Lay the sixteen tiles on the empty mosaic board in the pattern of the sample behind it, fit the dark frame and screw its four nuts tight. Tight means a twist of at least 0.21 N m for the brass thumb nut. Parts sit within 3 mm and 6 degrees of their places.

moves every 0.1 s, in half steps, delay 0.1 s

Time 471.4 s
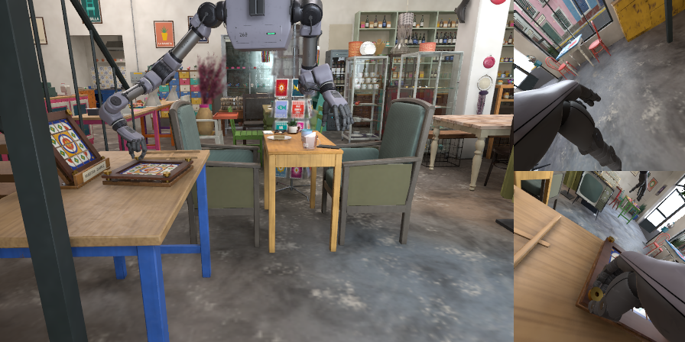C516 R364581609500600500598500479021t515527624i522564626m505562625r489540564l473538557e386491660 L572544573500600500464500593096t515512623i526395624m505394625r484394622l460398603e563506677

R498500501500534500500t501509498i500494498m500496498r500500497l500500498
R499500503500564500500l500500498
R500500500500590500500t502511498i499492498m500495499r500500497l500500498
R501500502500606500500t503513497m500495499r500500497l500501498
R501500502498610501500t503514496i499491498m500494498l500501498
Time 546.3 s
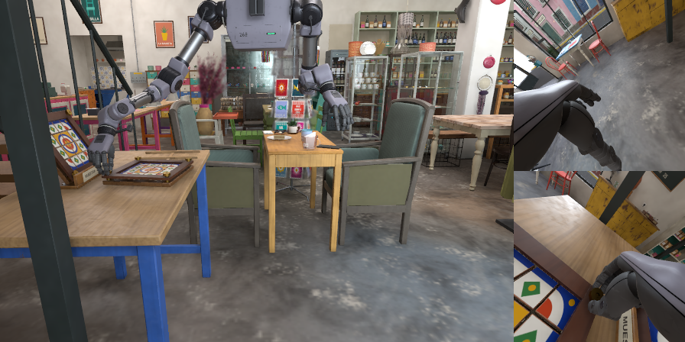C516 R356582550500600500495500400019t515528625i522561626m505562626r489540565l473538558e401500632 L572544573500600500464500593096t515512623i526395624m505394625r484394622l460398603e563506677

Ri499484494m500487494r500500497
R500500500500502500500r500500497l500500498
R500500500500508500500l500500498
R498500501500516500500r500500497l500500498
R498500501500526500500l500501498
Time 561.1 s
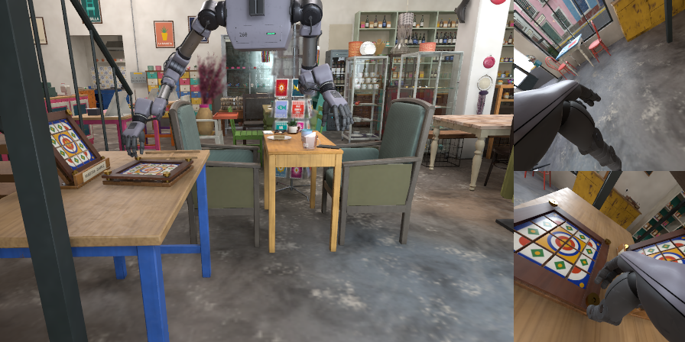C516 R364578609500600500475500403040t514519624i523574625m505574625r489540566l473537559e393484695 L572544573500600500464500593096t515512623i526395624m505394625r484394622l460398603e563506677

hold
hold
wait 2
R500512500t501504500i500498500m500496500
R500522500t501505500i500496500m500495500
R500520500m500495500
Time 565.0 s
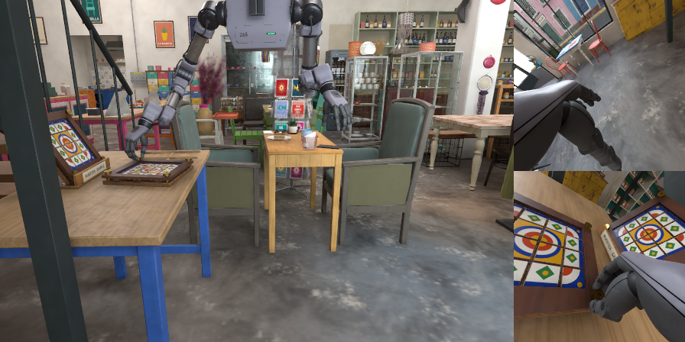C516 R365582608500600500437500423018t513528624i522559624m505563626r488543556l472541551e404493694 L572544573500600500464500593096t515512623i526395624m505394625r484394622l460398603e563506677

Rt509529489
hold
R494500506502502499500
hold
hold
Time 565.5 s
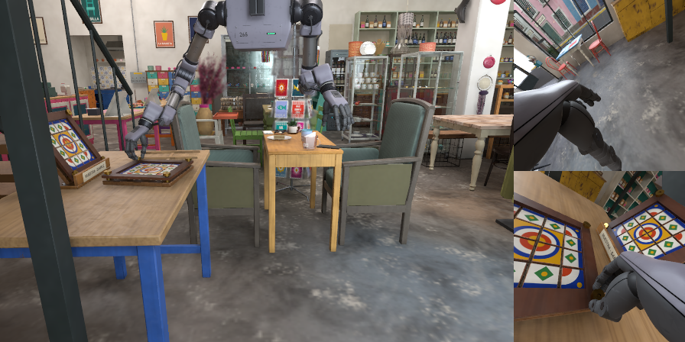C516 R365582608500600500435500424018t514528624i522559624m505563626r488543556l472541551e405493694 L572544573500600500464500593096t515512623i526395624m505394625r484394622l460398603e563506677

Rt506522493i499493498m500486494
Rt502508498i500498499m500495498
Rt500499500i500501500m500501500
R496500505
Rt500499500
Ri500500499m500501500
R498500504t500498500i500502500m500503500
Rt500494500i501508500m500508499r500499503l500499502
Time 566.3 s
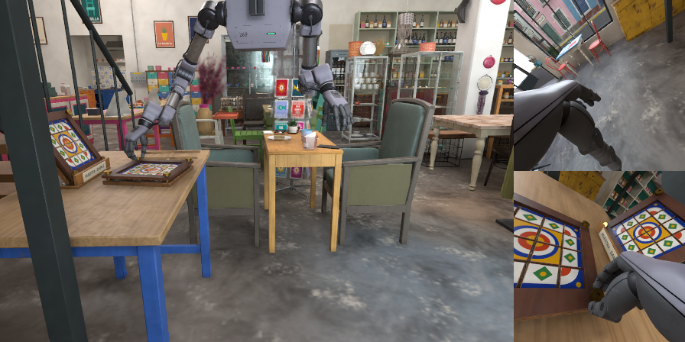C516 R364582609500600500435500424024t514525624i522563624m505566626r488543556l472541551e405493694 L572544573500600500464500593096t515512623i526395624m505394625r484394622l460398603e563506677

Rt501492500i501512501m500509500r500498506l500499504
Rt501495500i501512500m500506499r500497507l500499504
Ri500505500m500502500r500499506l500499505
Rt500501500r500500504
Rr500500503l500499503
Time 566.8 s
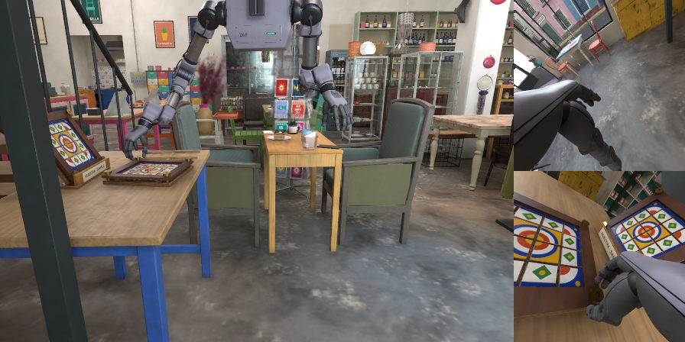C516 R364582609500600500435500424041t515519624i523575625m505574625r489540564l473539557e404493694 L572544573500600500464500593096t515512623i526395624m505394625r484394622l460398603e563506677

Rl500499502
R500498500
R500492500
R502484499500498500500
R511470491500490500500
R524460482500478500500
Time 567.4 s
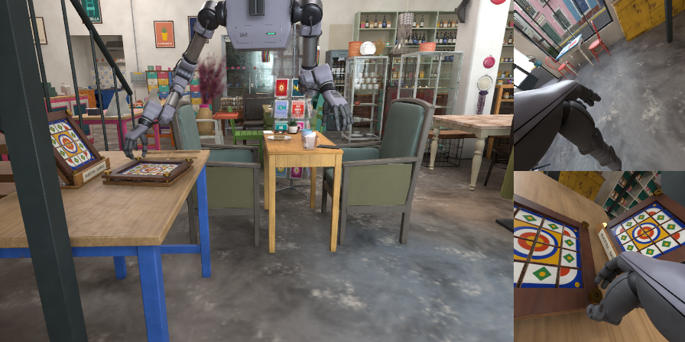C516 R365579609500600500436500423039t515520624i523574625m505574625r489540566l473538559e402491695 L572544573500600500464500593096t515512623i526395624m505394625r484394622l460398603e563506677

R547462466500458500500
R572468452500438500500
R591480446500422500500
R599492451499414498500
R606498465501408497500
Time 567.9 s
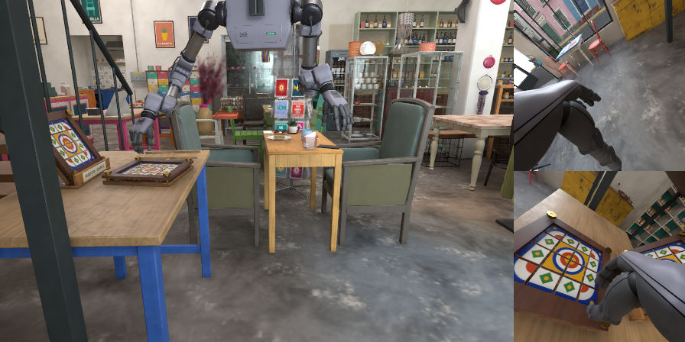C516 R381572599499600500479500402039t515520624i523574625m505574625r489540566l473538559e401491695 L572544573500600500464500593096t515512623i526395624m505394625r484394622l460398603e562506677

R614498477501404497500
R619504495501404497500
R625510510501402497500
R614522523501412497500
R597530527501424497500
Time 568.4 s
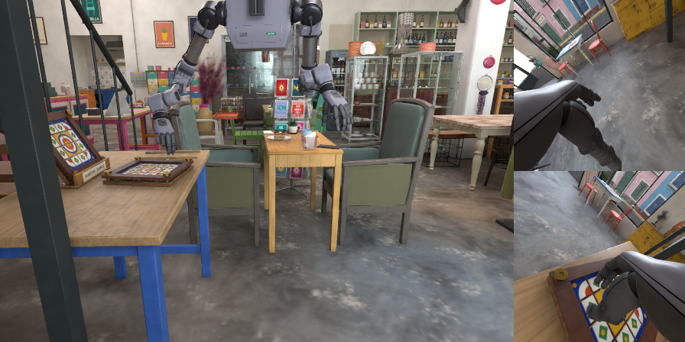C516 R410573597499600500559501419039t515520624i523574625m505574625r489540566l473538559e408498689 L572544573500600500464500593096t515512623i526395624m505394625r484394622l460398603e562506677

R567528520501448497500
R539520512501470497500
R516510506502486499500
hold
R501502502
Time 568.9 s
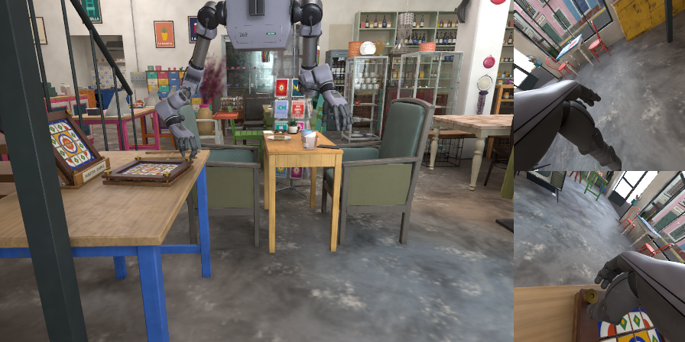C516 R423578600500600500582500443039t515520624i523574625m505574625r489540566l473538559e416504687 L572544573500600500464500593096t515512623i526395624m505394625r484394622l460398603e562506677

hold
hold
hold
R500512500t500502500i500499500m500497500
R499522503t500504500i500497500m500495500
R501520502t500504500m500495500
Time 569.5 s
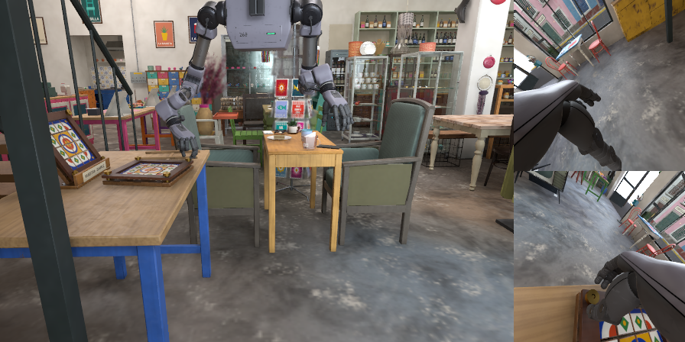C516 R423580601500600500582500443038t515521624i523574625m505572625r489540566l473538559e417504686 L572544573500600500464500593096t515512623i526395624m505394625r484394622l460398603e563506677

Rt500504500i500497501m500495500
Rt500504500i500497500m500495500
Ri500496500m500495500
Rt500504500i500495500m500495500
Rt500504500m500495500
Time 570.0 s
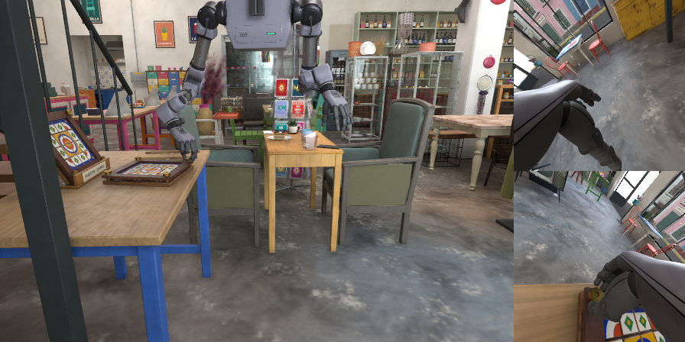C516 R423582601500600500582500443026t515526624i522568625m505565625r489540566l473538559e418505686 L572544573500600500464500593096t515512623i526395624m505394625r484394622l460398603e563506677

Rt500499500i500496500m500499500
Ri500495500
Ri500495500
Rt500502500i500499500m500498499
Rt501513497i500496498m500493497r500500499l500500499
Rt502523493i499491496m500489495r500500497l500500497
Rt502523493i499489496m500488495
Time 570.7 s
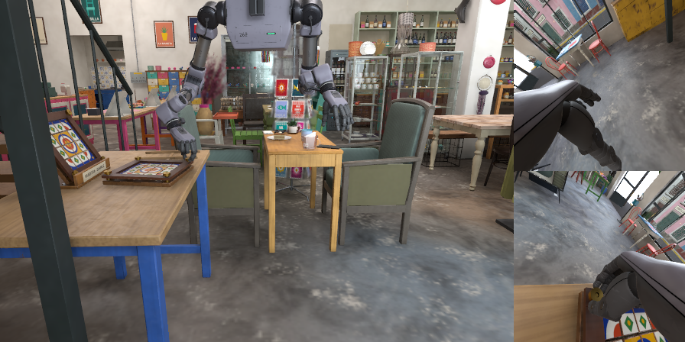C516 R423582601500600500582500443020t515528624i522563625m505563625r489540565l473538558e418505686 L572544573500600500464500593096t515512623i526395624m505394625r484394622l460398603e563506677

Rt502521494r500500497
R500500500500508500500r500500497l500500498
R500500500500516500500l500500498
R500500500500526500500r500500497l500500498
R500500500500534500500r500501497l500501498
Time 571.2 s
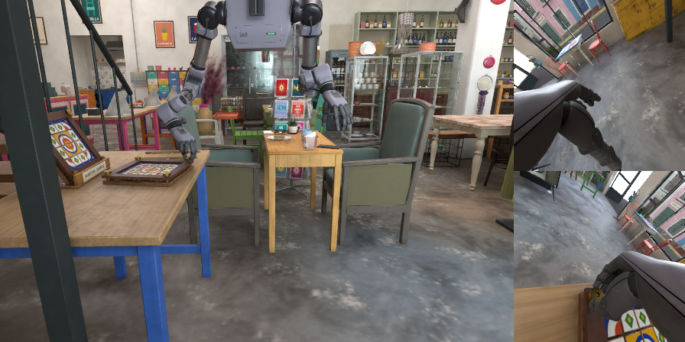C516 R423582601500600500576500435019t514528624i522563625m505562625r489540560l473538555e419504688 L572544573500600500464500593096t515512623i526395624m505394625r484394622l460398603e563506677

R499500498500538500500t504524492i499489497m500487495l500501498
R499500498500534500500t506527490i499487496m500486494r500501498l500501498
R500500500500524500500t507530489i499485495m500486494r500501498l500501498
R501500502500514500500
R501500502498508501500t508529489r500501499l500501499
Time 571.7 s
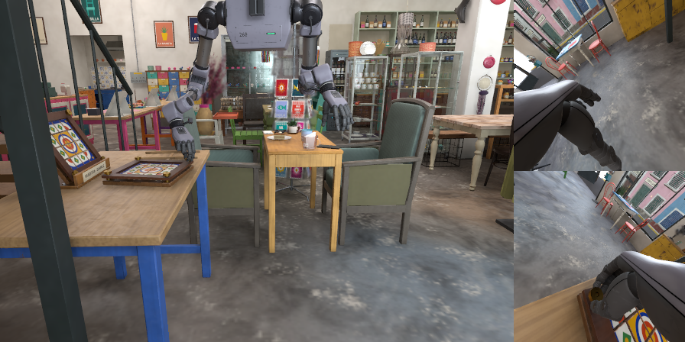C516 R423582601500600500558500418018t511529624i522562625m505561625r488542557l472539552e423504692 L572544573500600500464500593096t515512623i526395624m505394625r484394622l460398603e563506677

R501500502500506500500r500501499
R501500502500504500500
hold
R501500502500502500500t510529489
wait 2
Rt508523492i499489496m500490495
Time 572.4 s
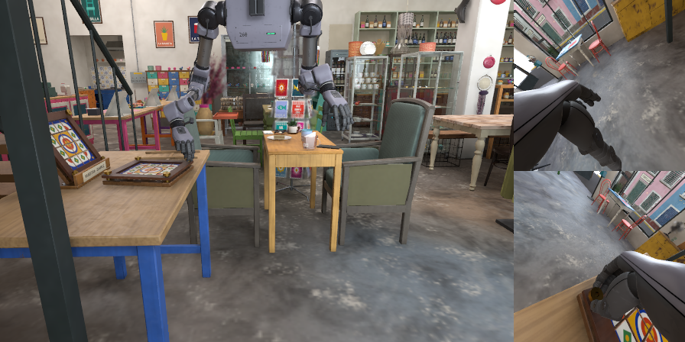C516 R423582601500600500555500417021t511527624i522564625m505562625r488543556l472540551e424503693 L572544573500600500464500593096t515512623i526395624m505394625r484394622l460398603e563506677

Rt503508498i500496499m500496499
Rt500499500i500501500m500501500
hold
Ri500501500m500501500
R500500500t501500500i500501500
Rt500498500i500503500m500503500
Rt502494500i501507500m500508500r500499503l500499502
Rt503491500i501509500m500513499r500498506l500498505
Rt503490500i501511500m500512500r500497507l501498506
Rt502490500i501511500m500511500r500499506l500499505
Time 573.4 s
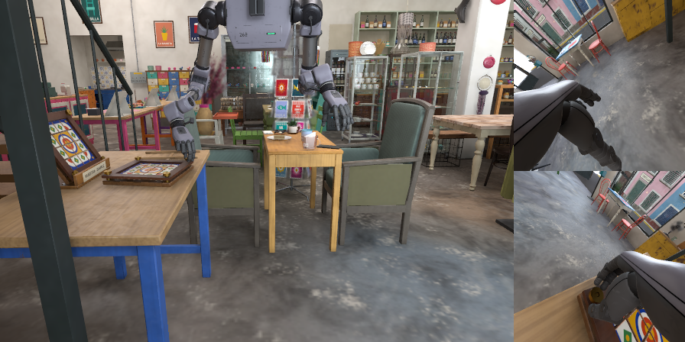C516 R423582601500600500555500416041t514519624i523574625m505575625r489540561l473538555e424503693 L572544573500600500464500593096t515512623i526395624m505394625r484394622l460398603e563506677

Rt501490500i501511500m500510500r500500504l500500504
Ri501507500m500507500r500500503l500500502
Rt500496500
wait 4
R500498500
R500488500
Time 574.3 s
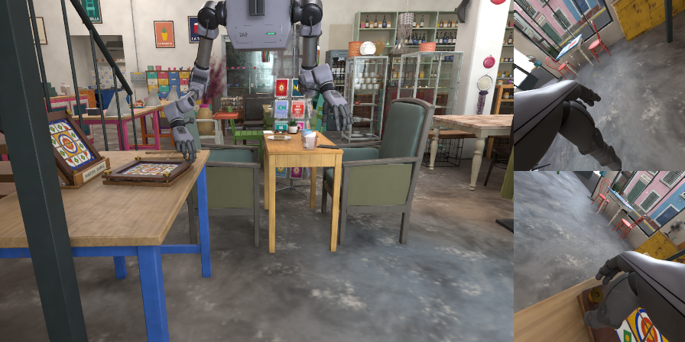C516 R423582601500600500555500416061t515509624i524584625m505584625r489540566l473538559e424503693 L572544573500600500464500593096t515512623i526395624m505394625r484394622l460398603e563506677

R502472499
R507448493
R518428483
R537414466
R553406450
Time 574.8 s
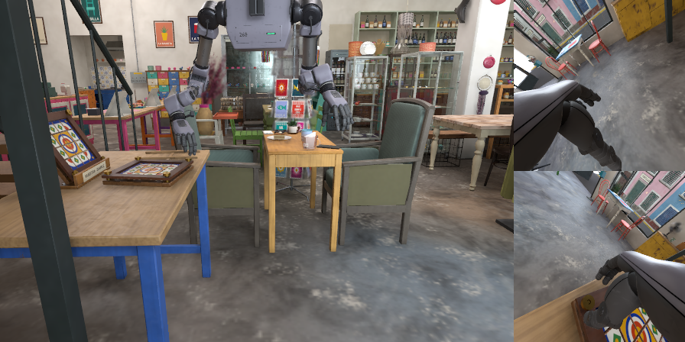C516 R425570599500600500555500416061t515509624i524584625m505584625r489540566l473538559e424503694 L572544573500600500464500593096t515512623i526395624m505394625r484394622l460398603e563506677

R559406441
R553408446
R536422464
R522440478
R509466492
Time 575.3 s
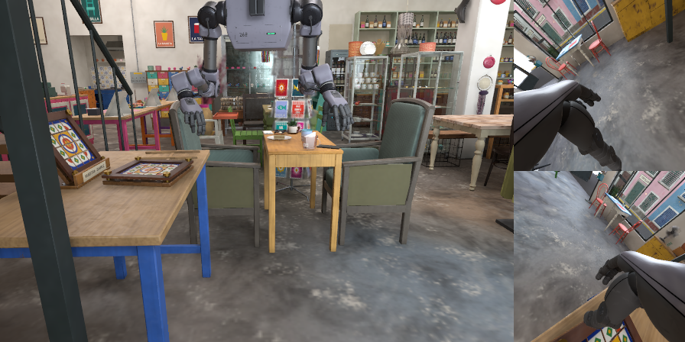C516 R437547587500600500555500416061t515509624i524585625m505584625r489540566l473538559e440511682 L572544573500600500464500593096t515512623i526395624m505394625r484394622l460398603e562506677

R502484496
R500496500
hold
hold
hold
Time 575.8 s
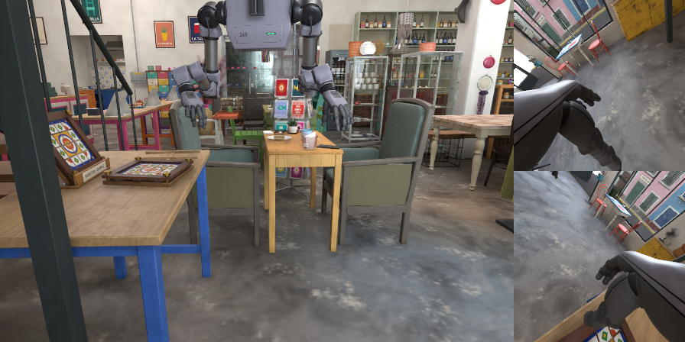C516 R438544586500600500555500416061t515509624i524585625m505584625r489540566l473538559e441511681 L572544573500600500464500593096t515512623i526395624m505394625r484394622l460398603e563506677

hold
hold
hold
hold
hold
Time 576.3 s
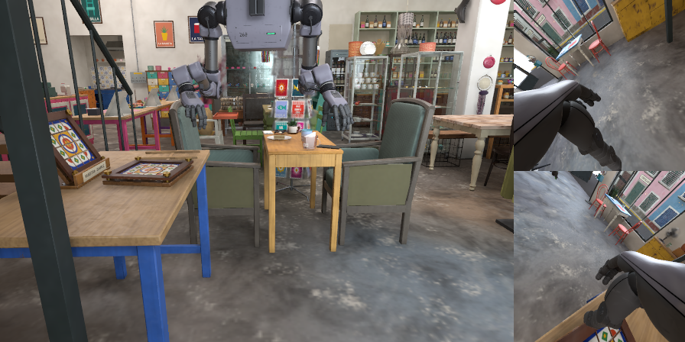C516 R438544586500600500555500416061t515509624i524585625m505584625r489540566l473538559e441511681 L572544573500600500464500593096t515512623i526395624m505394625r484394622l460398603e563506677

hold
hold
hold
hold
hold
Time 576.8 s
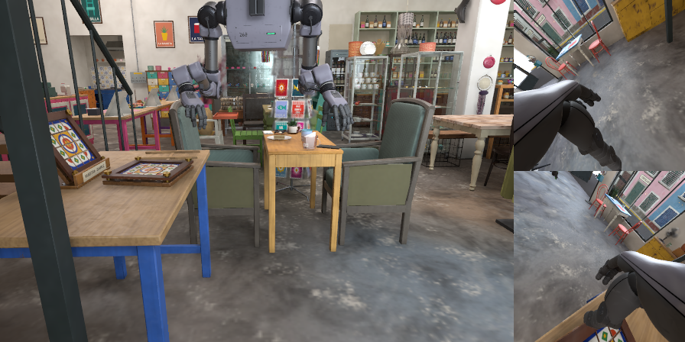C516 R438544586500600500555500416061t515509624i524585625m505584625r489540566l473538559e441511681 L572544573500600500464500593096t515512623i526395624m505394625r484394622l460398603e563506677

done
